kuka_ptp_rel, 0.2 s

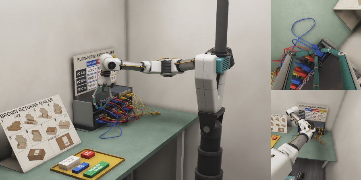R joints 74 20 -71 76 65 -92 45, 723 -79 148, 15 3 -99, 98 11 15, 25, tips 0 -12 200, 20 16 201, -15 11 200. Torso joints 418. Base. Camera -510 1583 781, 50 -83 -25, -86 -51 0

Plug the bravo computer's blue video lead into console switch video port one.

PTP_REL {A1 0.03, A2 -0.10, A3 -0.03, A4 -0.18, A5 0.00, A6 0.02, A7 -0.06}
GRIP(30.3)
SET_middle({middle_x 4.6, middle_y 2.3, middle_z -0.5})
